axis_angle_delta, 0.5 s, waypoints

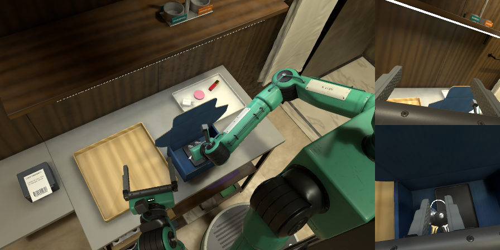R 481 188 125, 61 1 -79, 1 -100 0, 24. L 348 466 496, 93 -36 -7, -35 -93 13, 110. Base. Camera 39 606 1286, 40 -33 -85, -52 -85 9

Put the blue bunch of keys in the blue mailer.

right position: 2.1 -0.1 -7.0; rotation: -0.45 0.68 -0.58 0.2; gripper: 1.2
left position: 0.0 -0.1 0.0; rotation: 0.82 -0.57 -0.07 0.1
base: 0.0 0.0 0.0
